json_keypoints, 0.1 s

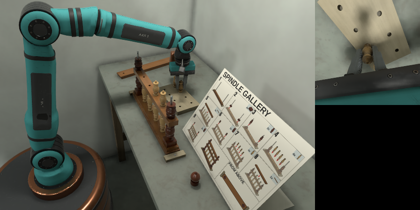R 711 99 56, 0 0 -100, -100 7 0, 24. Camera 413 -864 718, 15 78 -61, 98 -19 0
{"arm": {"points": [710.5, 98.5, 176.1, 732.3, 97.0, 56.1, 688.8, 100.1, 56.1]}}

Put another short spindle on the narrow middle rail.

{"arm": {"points": [710.3, 99.2, 176.0, 721.0, 98.3, 56.0, 699.7, 99.8, 56.0]}}
